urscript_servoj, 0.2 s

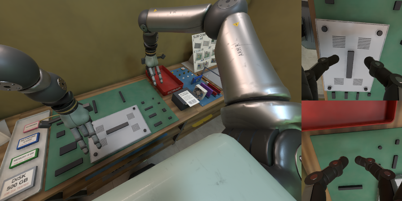R joints 118 27 -126 73 -77 30 -52, 636 -270 135, 0 0 -100, -100 -5 0, 11, tips 0 -15 145, 23 102 129, 0 13 146, -23 103 129. L joints 127 33 -109 129 -72 23 8, 406 122 145, 3 0 -100, 100 4 3, 45, tips 0 32 145, 23 -98 133, 0 -31 146, -23 -102 129. Torso joints 625. Base. Head -25 50. Camera 125 -33 548, 58 -27 -77, -42 -91 0
servoj([2.0669, 0.4797, -2.1935, 1.2679, -1.3412, 0.5228, -0.9094]) # right
rq_move(233) # right
set_thumb([0.000, -0.015, 0.145]) # right
set_index([0.023, 0.102, 0.129]) # right
set_middle([0.000, 0.013, 0.146]) # right
set_ring([-0.023, 0.103, 0.129]) # right
servoj([2.2096, 0.5689, -1.8980, 2.2567, -1.2534, 0.4017, 0.1408]) # left
rq_move(164) # left
set_thumb([0.000, 0.032, 0.145]) # left
set_index([0.023, -0.098, 0.133]) # left
set_middle([0.000, -0.031, 0.146]) # left
set_ring([-0.023, -0.102, 0.129]) # left
set_torso([0.625])
set_base([0.000, 0.000, 0.0000])
set_head([-0.4346, 0.8714])

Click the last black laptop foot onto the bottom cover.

halt
